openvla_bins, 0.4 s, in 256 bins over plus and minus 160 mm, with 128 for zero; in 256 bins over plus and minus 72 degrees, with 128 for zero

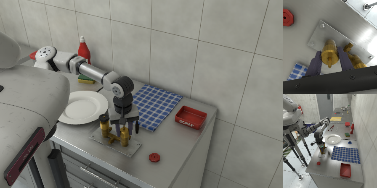R -69 157 1106, -1 82 57, -97 14 -22, 37. Base. Camera 841, 1 -82 -57

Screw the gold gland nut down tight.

128 128 128 127 188 170 0 128 128 128
